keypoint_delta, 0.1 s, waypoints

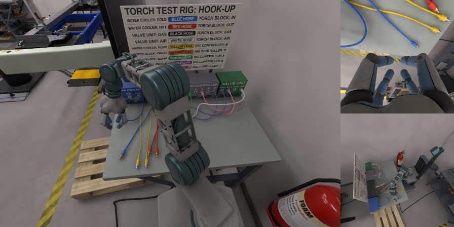R -268 541 416, -22 96 -18, -39 -26 -88, 33, tips 0 -26 157, 26 0 158, 0 26 158, -26 0 157. Base. Head -6 49. Camera 688, 0 75 66, 100 0 0

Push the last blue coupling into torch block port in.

R515535476471483427527467435t500500500i499500499m500500500r501500499 B500500500 E500500
